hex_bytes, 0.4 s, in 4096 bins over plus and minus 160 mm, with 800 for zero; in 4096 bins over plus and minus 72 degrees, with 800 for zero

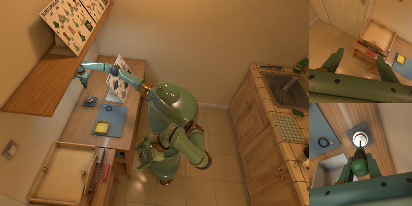R -525 1166 1148, 0 100 0, -96 0 29, 29. L -13 779 325, -65 74 -16, -23 0 97, 76. Camera 2195, 6 77 64, 100 -7 0

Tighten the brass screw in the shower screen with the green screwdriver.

8008008008017FF7ADFFF8008008008008008004EB
